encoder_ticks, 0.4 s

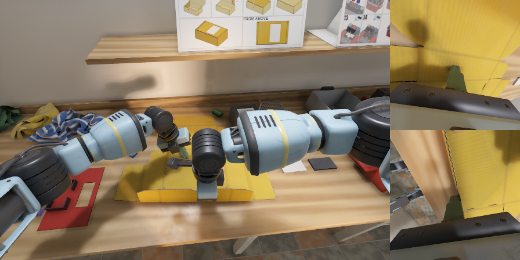R joints 106 18 -105 107 81 -76 1, 393 -29 67, -1 -1 -100, 100 1 -1, 0. L joints 85 17 -77 66 79 -68 47, 575 38 15, 3 -36 -93, 4 -93 36, 0. Torso joints 453. Base. Head 0 46. Camera 165 0 570, 70 0 -71, 0 -100 0
3255,2248,856,3266,2971,1180,2054,0,3013,2239,1171,2801,2946,1279,2585,0,453,0,0,2048,2047,2567

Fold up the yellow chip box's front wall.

3235,2236,856,3164,2970,1199,1970,0,3004,2231,1163,2782,2946,1277,2575,0,452,0,0,2048,2047,2566
